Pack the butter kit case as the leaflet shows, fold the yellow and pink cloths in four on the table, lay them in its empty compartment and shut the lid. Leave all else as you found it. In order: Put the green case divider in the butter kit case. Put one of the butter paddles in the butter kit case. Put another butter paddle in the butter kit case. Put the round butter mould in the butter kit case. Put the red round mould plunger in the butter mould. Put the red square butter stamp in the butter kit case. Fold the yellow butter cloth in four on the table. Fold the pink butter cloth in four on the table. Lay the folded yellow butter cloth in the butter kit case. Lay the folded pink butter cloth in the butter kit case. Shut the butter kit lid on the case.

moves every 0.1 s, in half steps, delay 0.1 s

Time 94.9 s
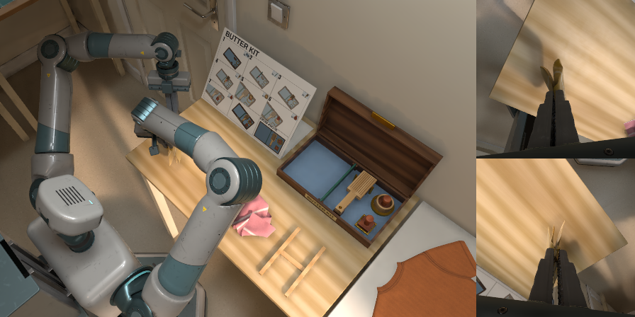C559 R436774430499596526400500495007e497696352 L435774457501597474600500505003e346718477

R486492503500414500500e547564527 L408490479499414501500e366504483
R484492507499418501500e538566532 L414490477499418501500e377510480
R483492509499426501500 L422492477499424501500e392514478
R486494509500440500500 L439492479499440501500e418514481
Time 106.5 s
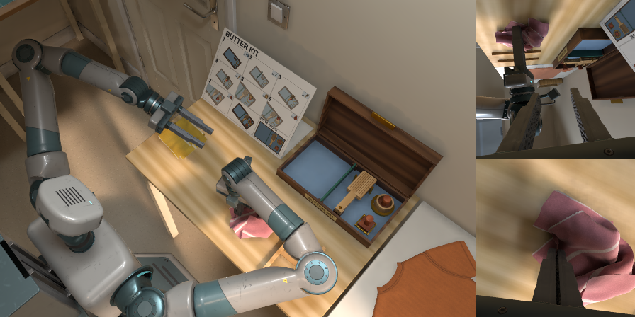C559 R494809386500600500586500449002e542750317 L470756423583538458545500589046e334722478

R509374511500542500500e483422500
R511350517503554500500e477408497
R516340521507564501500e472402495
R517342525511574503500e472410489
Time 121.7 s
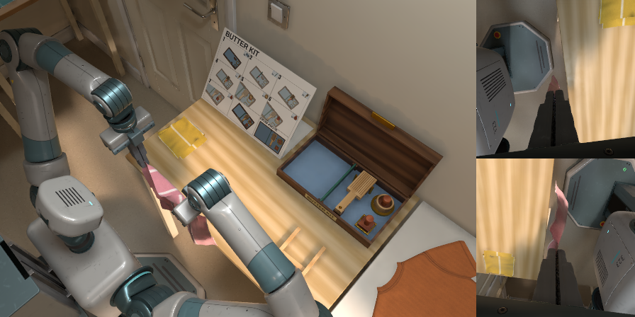C559 R463741357473593526430500429002e528713278 L428741392506600494570500571002e354681445

R504578507 L504578507
R510598513 L510598513e520522528
R526604525499504501500 L523604525e529528531
R540600539496508499500 L538600541e538532535
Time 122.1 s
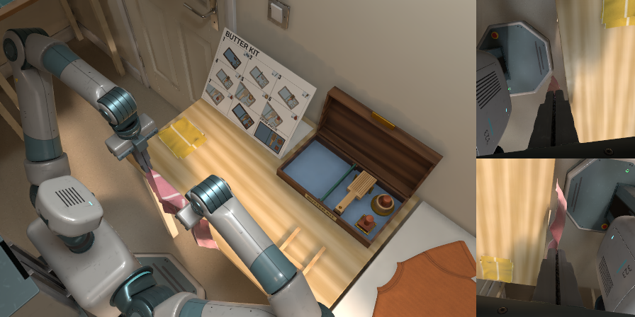C559 R464754359474593526430500429002e532720278 L429753394505600494570500571002e358684449

R556584558493512499500 L556584558e547538541
R567570569491514497500 L568572570e550540541
R573562574491516497500 L574562576
R574558576491518497500e516520549 L576560577
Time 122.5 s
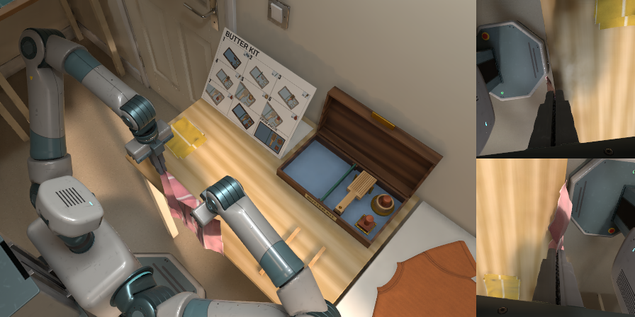C559 R474768368475594524425497434002e535725285 L438768404505600493570501571002e366691456

R577558576491518497500e513516552 L576558577
R577556576490518496500 L576556577
R577556576490518496500 L577556579
R576556577490522496500 L577556579e553548526
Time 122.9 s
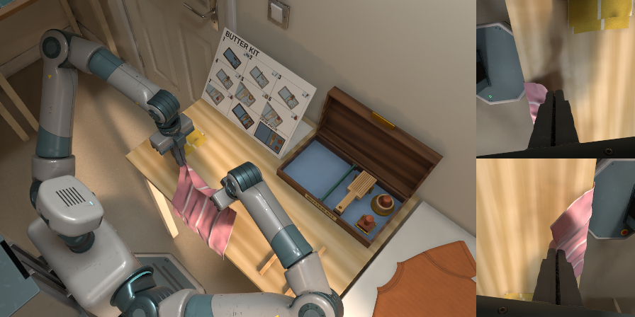C559 R487778381478595520419494442002e538728294 L451778416505600493570501571002e375699462

R577556579489528494500 L578556580e554548522
R578554580487534493500 L578554580e557548517
R580552579484542490500 L580552579503500500500
R581550580483548489500 L578552580
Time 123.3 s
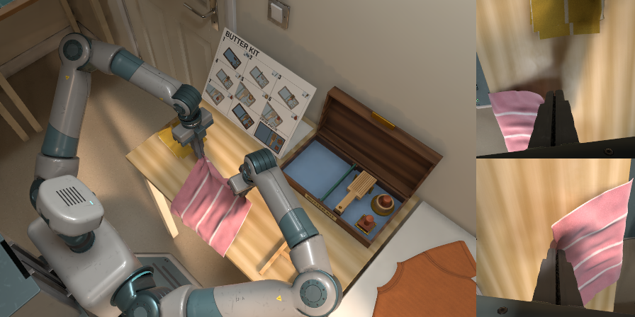C559 R500788394483597516411492455002e538730305 L464788430505600493570501571002e384707465

R580550581482552487500e487494596 L580550579506500500500
R577552579480552489500e482496601 L578552580
R564562566482548487500 L570562572
R550572549483540486500 L558570560503500500500
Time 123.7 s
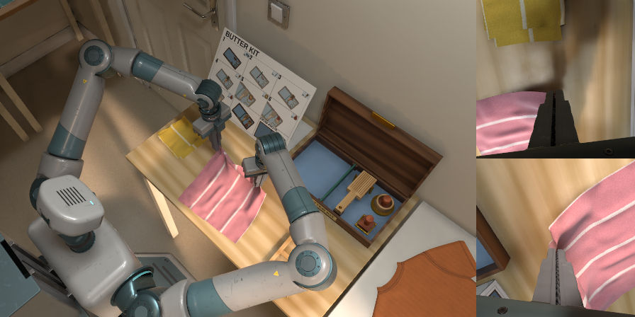C559 R513797408492599508402493483002e536730321 L478797443504600495570501571002e394716467

R524570527486528486500 L538566538
R506558508 L520554520
R497534497496506493500 L506532506
R494516494
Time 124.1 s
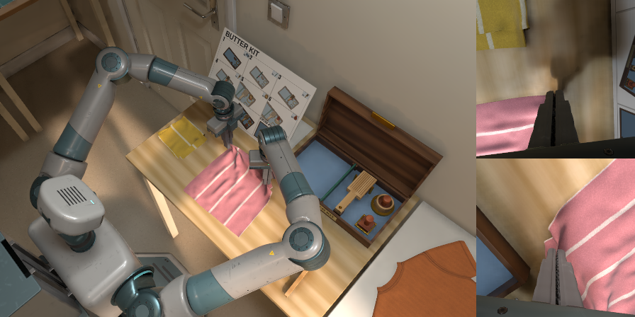C559 R517809412499600501400499499002e535732329 L484808450503600496570501571002e400723468

hold
hold
hold
hold
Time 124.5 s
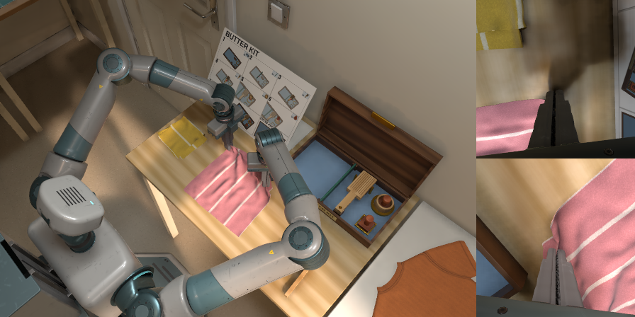C559 R517810412500600500400500499002e535733329 L484809450504600496570500571002e400723468

R499498499500500500534 L499498499500500500529
hold
hold
hold
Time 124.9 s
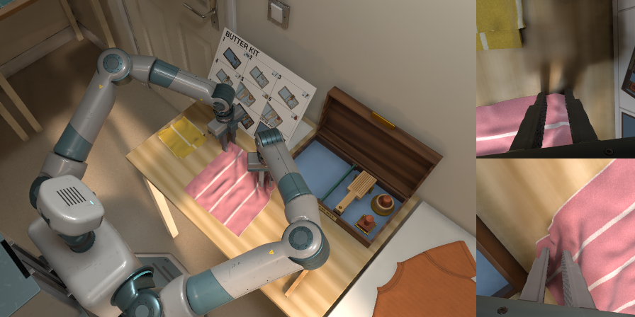C559 R517810412500600500400500499036e535733329 L484809450504600496570500571031e400723468

R500494500 L501496501
R510482499 L510488513e511500494
R516464496500498500500 L516470521
R511436489500492500500 L507436513
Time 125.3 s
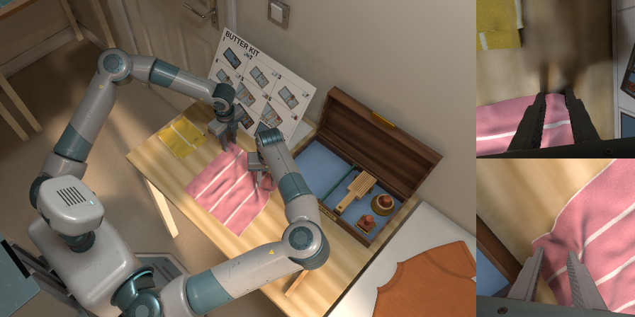C559 R518809412500600500400500499036e535732328 L485808451504600496570500571031e400722467

R496416479501480501500 L490410490
R476416462504458501500 L454410449
R460434447504438501500e504480448 L424430420e445440491
R453456437506426503500 L410454403499500499500e439444493
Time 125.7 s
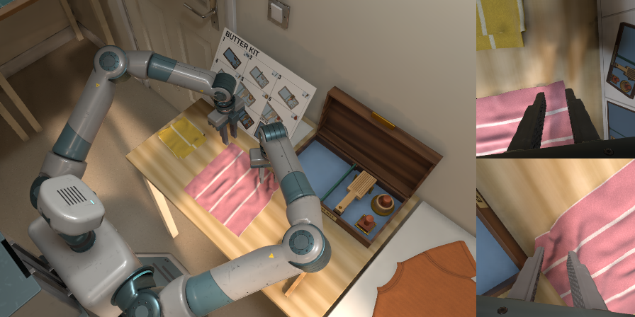C559 R517796408499600502401499484036e535727322 L483795448504600496570500571031e395714466

R451468435506424503500 L413468406
R454474438506428503500 L430478423
R459480445504436501500 L449486444
R467484456503450503500 L470492468
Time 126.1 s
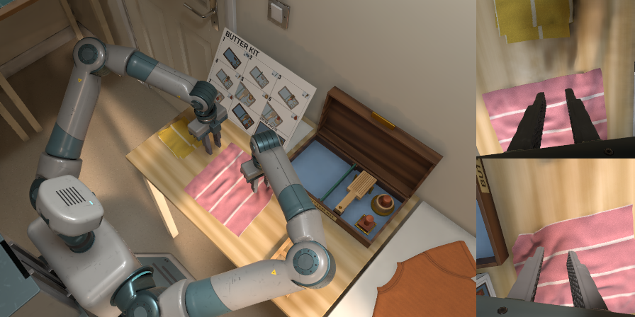C559 R510791397497600505417500445036e537728312 L470790434505600496570499571031e387707464

R476488468501464501500
hold
R491496492
hold
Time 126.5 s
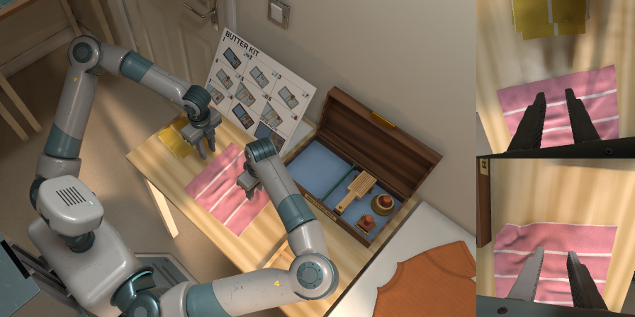C559 R506789392495600505430501429036e537729309 L467789431505600495570500571031e386707464

hold
hold
R501516499500498500495 L499516496
R506538497500496500500 L499538493500498500500
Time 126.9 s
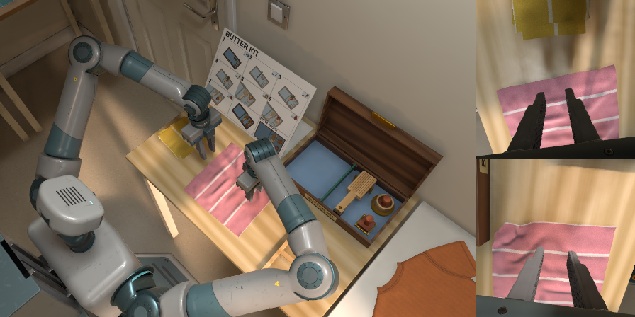C559 R506789392495600505430500429033e537729309 L467789431504600495570500571031e386707464

R510566493499494499500e511534500 L501566487500496500500e525520503
R513584493499494499500e514540500 L501584484501494501500
R511586491499494499500 L501588484501494501500
R510576493499494499500 L500576486501494501500
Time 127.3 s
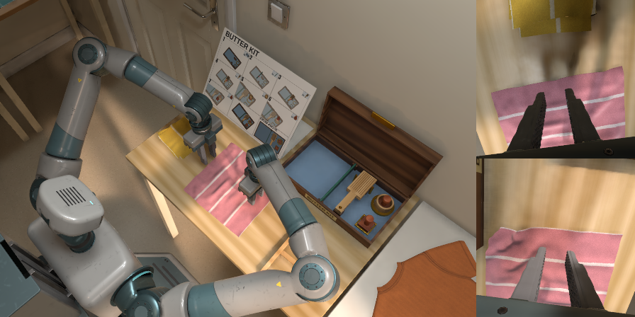C559 R508800392496600504432500427031e540735309 L468800429504600496568500573031e391710465

R504558496 L500558492
R501538499 L499538496
R499520499 L497520497
hold
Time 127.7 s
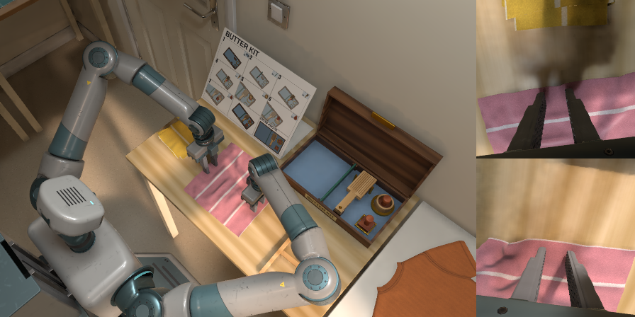C559 R509810391496600503434500425031e541739309 L468810428503600496567500575031e394713465

hold
L499504499500500500500
hold
hold
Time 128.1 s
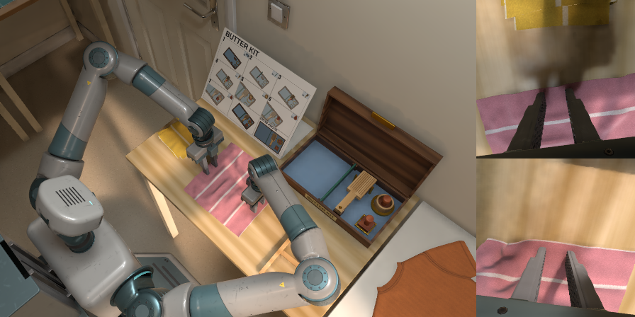C559 R509810391496600504434500425031e541739309 L468810428504600497567500575031e394713465

R499504499500500500497 L499504499500500500497
hold
L497504500500500500497
R497504500500500500497
